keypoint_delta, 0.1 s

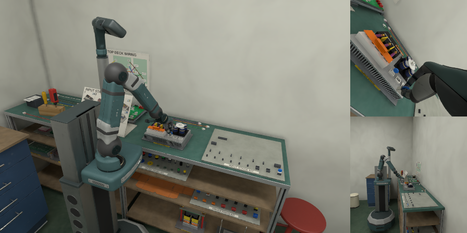R 2 739 1222, 27 96 -2, 40 -9 91, 0, tips 15 38 124, 16 54 125, 7 45 63. Base. Camera 867, 2 45 89, 100 -4 0

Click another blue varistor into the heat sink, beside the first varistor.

R516492525494501497494502497t501506498i501493498m500500500 B500500500
